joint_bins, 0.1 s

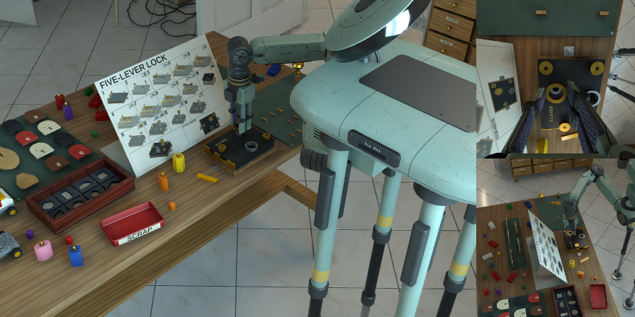R joints 73 107 -76 125 -68 91 144, 594 -45 886, 0 0 -100, -100 -1 0, 35. Torso joints 581. Base. Camera -488 1015 1960, 56 -54 -63, -70 -71 0

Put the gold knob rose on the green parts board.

132 128 131 127 129 130 124 42 128 128 128 128
